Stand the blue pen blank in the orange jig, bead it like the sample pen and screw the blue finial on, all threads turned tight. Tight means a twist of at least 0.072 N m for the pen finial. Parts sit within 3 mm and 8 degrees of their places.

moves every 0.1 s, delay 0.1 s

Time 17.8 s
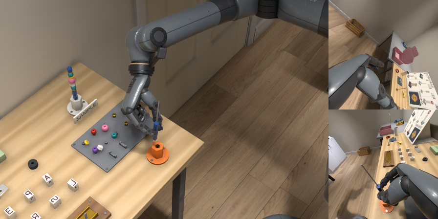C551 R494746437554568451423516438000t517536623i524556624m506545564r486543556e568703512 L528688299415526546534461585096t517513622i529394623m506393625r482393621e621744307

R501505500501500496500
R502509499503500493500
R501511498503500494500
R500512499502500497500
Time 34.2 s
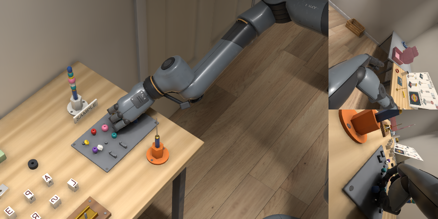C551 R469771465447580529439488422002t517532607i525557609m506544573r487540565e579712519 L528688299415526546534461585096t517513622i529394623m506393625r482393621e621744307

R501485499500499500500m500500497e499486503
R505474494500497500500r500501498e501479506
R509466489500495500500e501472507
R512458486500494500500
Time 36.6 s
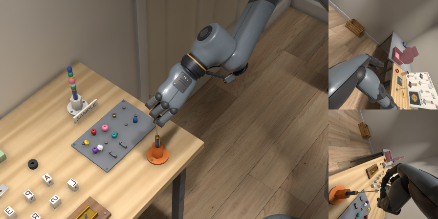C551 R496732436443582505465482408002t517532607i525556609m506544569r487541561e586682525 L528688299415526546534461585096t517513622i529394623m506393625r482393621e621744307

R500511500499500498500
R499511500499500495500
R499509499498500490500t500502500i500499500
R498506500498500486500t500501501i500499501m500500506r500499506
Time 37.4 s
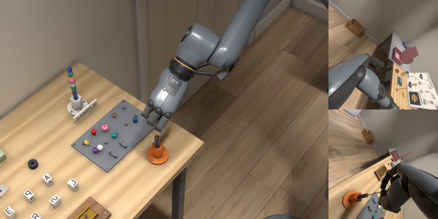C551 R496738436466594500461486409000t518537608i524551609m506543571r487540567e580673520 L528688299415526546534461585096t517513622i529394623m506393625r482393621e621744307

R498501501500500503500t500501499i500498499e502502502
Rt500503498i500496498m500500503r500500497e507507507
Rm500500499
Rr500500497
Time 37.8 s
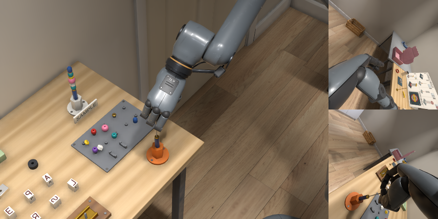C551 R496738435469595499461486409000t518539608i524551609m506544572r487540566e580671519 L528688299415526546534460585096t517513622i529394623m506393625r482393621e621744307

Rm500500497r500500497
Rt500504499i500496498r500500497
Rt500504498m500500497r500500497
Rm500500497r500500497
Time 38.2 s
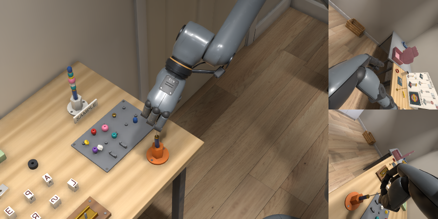C551 R496738435469595499461486409000t518539607i524550609m506544568r487540562e580671519 L528688299415526546534460585096t517513622i529394623m506393625r482393621e621744307

Rm500500497
R498498501t500503498m500501498r500501498
R498491501m500501498r500501498
R497484502500501500500t499501499i500499499m500501499r500501499
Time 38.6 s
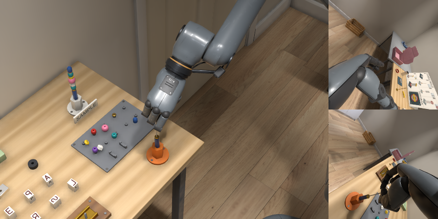C551 R496738436470595499461486409000t518539607i524550609m506544565r487541559e580671519 L528688299415526546534461585096t517513622i529394623m506393625r482393621e621743307

R495482503500503500500t499503498i500497498m500500501r500501500
R490486505500507499500m500500501r500501499
R485497507499513499500t500500499i500500499r500501500
R481506509499517499500m500500501r500500501
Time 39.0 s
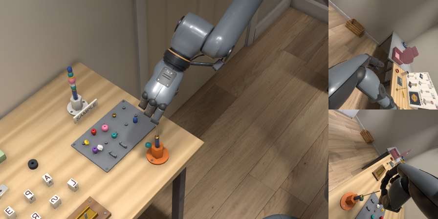C551 R494732436470595500458486410000t517539607i524550608m506545565r487542558e581669519 L528688299415526546534461585096t517513622i529394623m506393625r482393621e621743307

R479510510499518498500m500499502r500499503
R478508511498518498500t500501500i500499500m500499503
R479508511498518499500t501503499i500498499
R479509511499519499500t501504499i500497499m500500499r500501499
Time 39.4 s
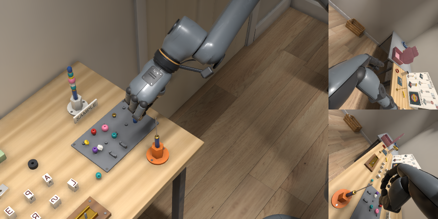C551 R486735441474596505437487423000t517538606i524551608m506544566r487542559e577673517 L528688299415526546534461585096t517513622i529394623m506393625r482393621e621743307

R480510510499519499500t501503499m500500497r500501498
R481510509499518499500t500501500i500499500m500500499r500500499e488509492
R483512508499518499500m500500501r500499501
R485513508499518499500m500500502
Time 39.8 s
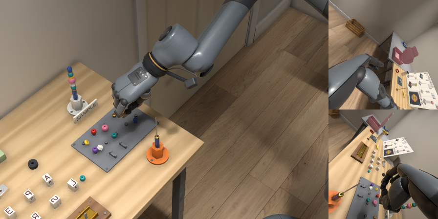C551 R477739446479597510416487447000t517539607i524550608m506544565r487542559e572678515 L528688299415526546534461585096t517513622i529394623m506393625r482393621e621744307

R487515507499518499500m500500502r500500502
R489516507499518499500
R490518505499518499500m500500501r500500501
R492520504499518498500
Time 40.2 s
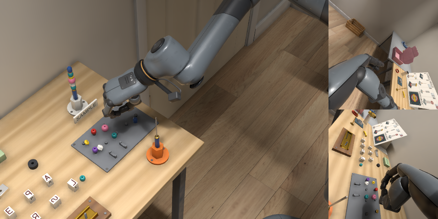C551 R471746449485598513405489471000t517539607i524550608m506544568r487541561e567683511 L528688299415526546534461585096t517513622i529394623m506393625r482393621e621744307

R494521503498518498500
R496522503499518499500e489511488
R498523502499518499500
R499523501499517499500
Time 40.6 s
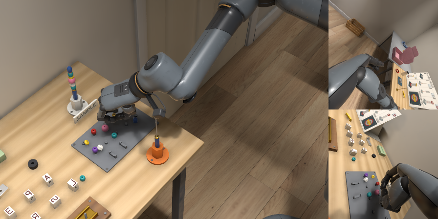C551 R469755451491599514400492498000t517539607i524550608m506544568r487541561e562689506 L528688299415526546534461585096t517513622i529394623m506393625r482393621e621743307

R500521500499515498500
R500514500500510499500
R500507500500505500500
hold
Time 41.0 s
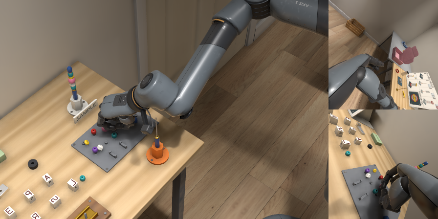C551 R469763451497599515402494519000t517539607i524550608m506544568r487541561e558694501 L528688299415526546534461585096t517513622i529394623m506393625r482393621e621743307

hold
Ri500498499
R500496500501500500500i500499500m500500501
R500489500505501499500t500497500i500504500m500500503r500499502
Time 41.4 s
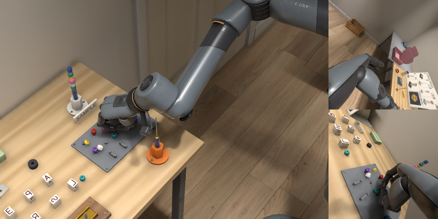C551 R468764451497599515402494521000t517539607i524550608m506544568r487541561e558695501 L528688299415526546534461585096t517513622i529394623m506393625r482393621e621743307

R500483499509503498500t500492501i501511501m500500505r500499505
R500482498513505497500t500491501i501512500m500500505r500499505
R499486499515506497500i501509500e487488476
R499496499516506497500m500500502e486493472
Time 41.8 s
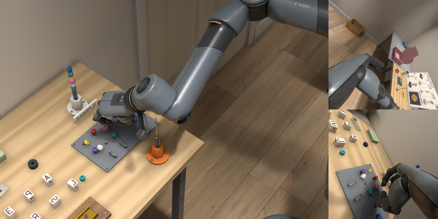C551 R468757451501596529403493525005t517531608i525561609m506544574r487540566e555691496 L528688299415526546534461585096t517513622i529394623m506393625r482393621e621743307

R498507499517506497500e485501468
R498516499517506497500
R497519499515505497500
R498518499512504498500
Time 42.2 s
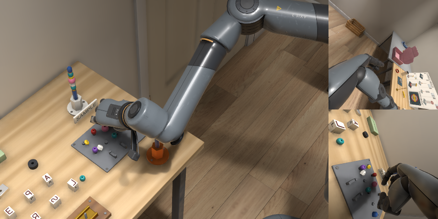C551 R468760451509586551405491531008t517530608i525564609m506544575r487540566e549691483 L528688299415526546534461585096t517513622i529394623m506393625r482393621e621743307

R499514499509503499500
hold
hold
R500500501
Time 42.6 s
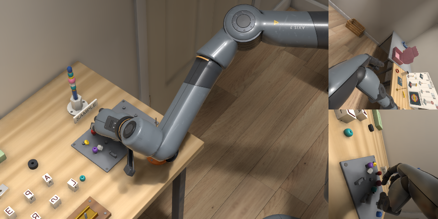C551 R468765451512580559406489534008t517530608i525564609m506544575r487540566e547696474 L528688299415526546534461585096t517513622i529394623m506393625r482393621e621743307

hold
R500503500
R500508500
R499514501
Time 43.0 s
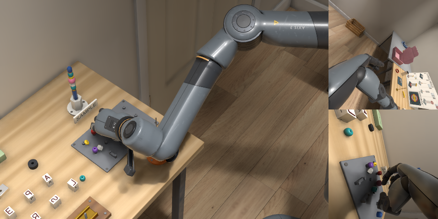C551 R467766451512580559406489534008t517530608i525564609m506544575r487540566e547696474 L528688299415526546534461585096t517513622i529394623m506393625r482393621e621744307

R499516501
R500513500
R500507500
hold
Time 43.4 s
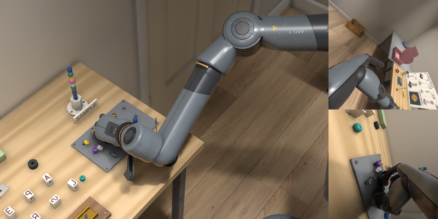C551 R467771452512580559406489534008t517530608i525564609m506544575r487540566e547700473 L528688299415526546534461585096t517513622i529394623m506393625r482393621e621744307

hold
Rt501503500i500499500
Rt501507500i500495500
Rt500506499
Ri500495500
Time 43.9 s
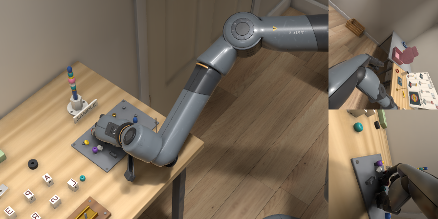C551 R467772452512580559406489534004t517532608i525562609m506544575r487540566e547700473 L528688299415526546534461585096t517513622i529394623m506393625r482393621e621744307

Rt500498499i500499499
Rt501501498i500497498m500500498r500500498
Rt502502498m500500497r500500497
R500494500t501504499i500496499m500500497r500500497
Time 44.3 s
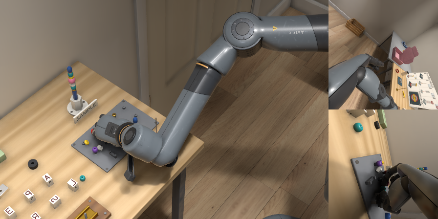C551 R467772452512580559406489534002t517533607i525560608m506544575r487540566e547700473 L528688299415526546534461585096t517513622i529394623m506393625r482393621e621744307

R500486500500499500500m500500497r500500497
R501476499500494500500m500500497r500500497e500480512
R501468499501489500500t501504499i500496498m500500497r500500497e503471519
R501462500500485500500t501505499m500500497r500500497
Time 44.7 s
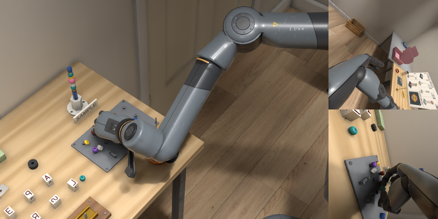C551 R467766452509580559405489530001t517534607i525559609m506544570r487540562e547696475 L528688299415526546534461585096t517513622i529394623m506393625r482393621e621744307

R501460499500482500500m500500497
R501458500500482500500m500500497r500501498
R501458500500482500500
R501459500500482499500m500500497r500501498e515472524
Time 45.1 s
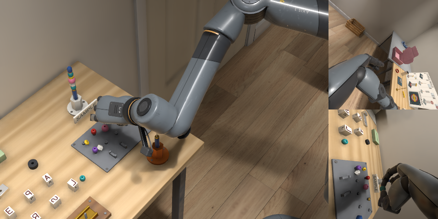C551 R467749451494580560401488506001t517534608i525559609m506544567r487540559e551683487 L528688299415526546534461585096t517513622i529394623m506393625r482393621e621744307

R501460500500482499500e517473523
R502461499499482500500e518477523
R504464499499481500500m500501499r500502499
R508470497500481500500
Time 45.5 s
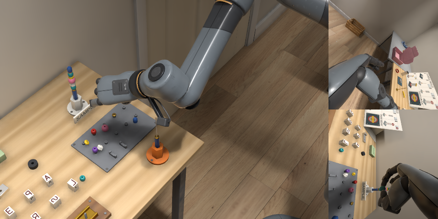C551 R467732451478580556403488479001t517534608i525559609m506544564r487541557e558673497 L528688299415526546534460585096t517513622i529394623m506393625r482393621e621744307

R512478495500482500500
R517487492500482500500
R522494491500482499500
R528502488499482499500
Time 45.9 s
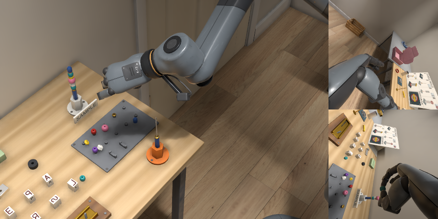C551 R471722448463580548413488452001t517534608i525559609m506545563r486543556e567668507 L528688299415526546534461585096t517513622i529394623m506393625r482393621e621744307

R532508486499482500500e520500518
R534512485500482500500
R534513485500482500500
R530513487500484499500
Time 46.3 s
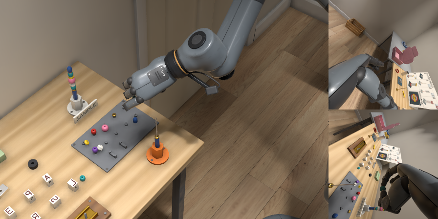C551 R484724442451580536429488431001t517534608i525559609m506545563r486543556e575668514 L528688299415526546534461585096t517513622i529394623m506393625r482393621e621744307

R524511490500487499500
R514507494500492499500
hold
R500501499
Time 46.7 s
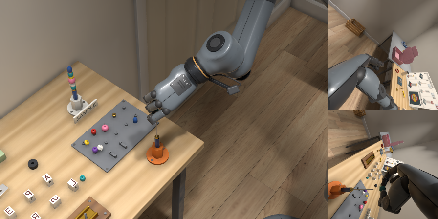C551 R494728437446580526443488418001t517534608i525559609m506545563r486543556e580671519 L528688299415526546534461585096t517513622i529394623m506393625r482393621e621744307

hold
R500500500499500500500
R500503501498500500500
R500508501498500499500
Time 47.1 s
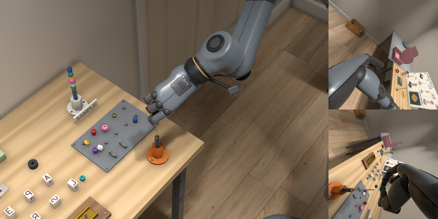C551 R494728437446580525444488418001t517534608i525559609m506545563r486543556e580671519 L528688299415526546534461585096t517513622i529394623m506393625r482393621e621744307

R500511501498500499500
R500511501498500499500
R500511501
R500511500
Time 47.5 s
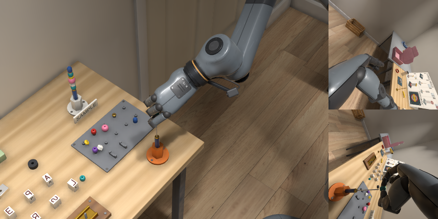C551 R494732437447582523443486419001t517534608i525559609m506545563r486543556e580674520 L528688299415526546534461585096t517513622i529394623m506393625r482393621e621744307

R500511500499500498500
R499509500498500495500
R499508500496500491500e497489495
R499506500494500487500e497483493
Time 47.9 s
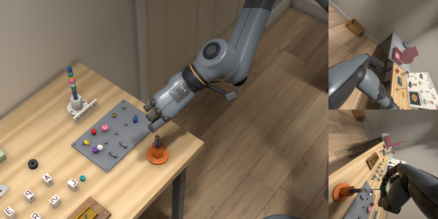C551 R494737437450584522443487419001t517534608i525559609m506545563r486543556e579676520 L528688299415526546534461585096t517513622i529394623m506393625r482393621e621744307

R499505501493501484500
R499506500492501483500
R499507500492501483500
R499507500493501483500
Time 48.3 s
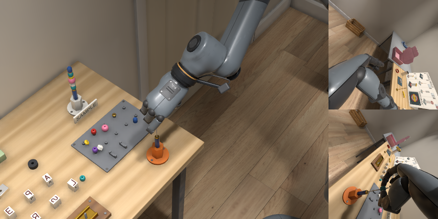C551 R494740437467593514440491420001t517534608i525559609m506545563r486543556e578669517 L528688299415526546534461585096t517513622i529394623m506393625r482393621e621744307

R500508500493501483500
R500509499493501483500
R500514499494500488500e490503493
R501520500496500493500t502503499i500497499m500500501r500500501e491508496
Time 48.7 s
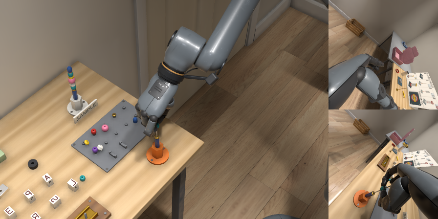C551 R495744437493600503438498422001t517534608i525559609m506545563r486543556e574663511 L528688299415526546534461585096t517513622i529394623m506393625r482393621e621744307

R501521501t502502499m500500502r500499502
R500516501i500498499m500500503r500499503
R500509500t501502499m500499503r500499503
Rt500502499m500499503
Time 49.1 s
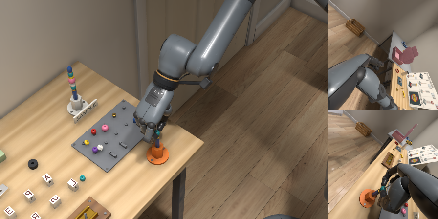C551 R495751437499600499438499422001t518534608i525559609m506545565r487542558e571667510 L528688299415526546534461585096t517513622i529394623m506393625r482393621e621743307

Rr500499502
hold
hold
hold
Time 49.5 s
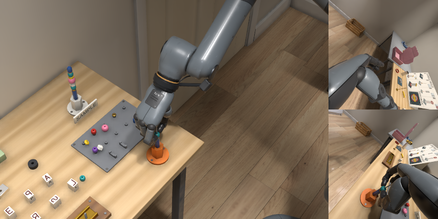C551 R495752436499600499438499422001t517534608i525559609m506544568r487541561e571667510 L528688299415526546534461585096t517513622i529394623m506393625r482393621e621744307

Ri500499500m500500501
Rt500496506i500506508
Rt499481514i502523516m500500503r500500502
Rt500463515i503535515m500500505r500499504
Rt500461507i503536505m500500505r500499505
